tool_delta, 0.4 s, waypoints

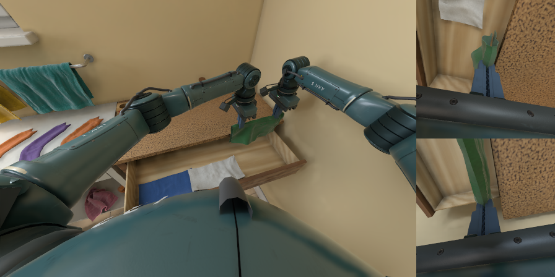R 299 405 475, 7 100 3, -30 -1 95, 2. L 137 405 420, 9 100 3, -30 0 95, 2. Base. Camera 1272, 0 76 65, 100 0 0

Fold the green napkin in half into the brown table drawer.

R502502542500500500499 L504502543500500500501 B500500500
